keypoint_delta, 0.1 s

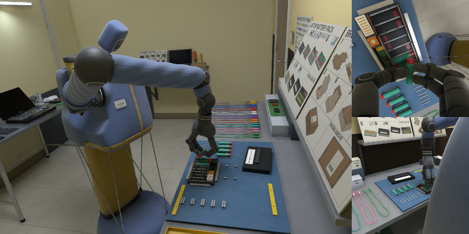R 57 586 1020, -13 99 11, -77 -17 62, 11, tips 0 -18 159, 15 15 160, -15 15 160. Base. Camera 1454, -4 36 93, 99 10 0

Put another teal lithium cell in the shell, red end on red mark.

R491501481498499511527502508t500506496i500496498m500495498 B500500500
